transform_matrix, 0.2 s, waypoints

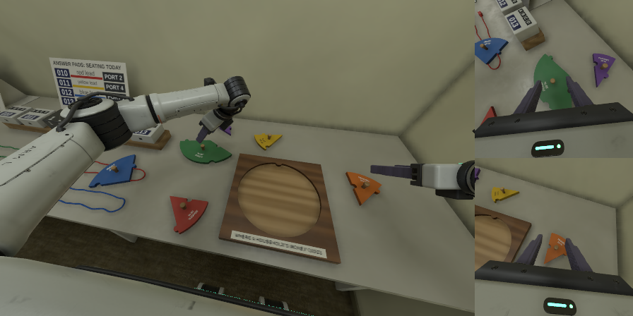R 503 -367 926, 67 12 -73, 18 -98 0, 60. L 607 221 888, 25 52 -82, 91 -41 2, 64. Base. Head 10 48. Camera 148 14 1290, 66 12 -74, 18 -98 0
right matrix: 0.720 0.176 0.671 0.503 0.129 -0.984 0.119 -0.367 0.681 0.001 -0.732 0.926; gripper: 0.060
left matrix: 0.328 0.911 0.250 0.607 0.748 -0.411 0.521 0.221 0.578 0.016 -0.816 0.888; gripper: 0.064
base: 0.000 0.000 0.000
head: 0.176 0.837

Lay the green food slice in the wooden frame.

right matrix: 0.720 0.176 0.671 0.503 0.129 -0.984 0.120 -0.367 0.682 0.001 -0.732 0.926
left matrix: 0.248 0.952 0.179 0.605 0.771 -0.306 0.558 0.224 0.586 -0.001 -0.810 0.877; gripper: 0.060
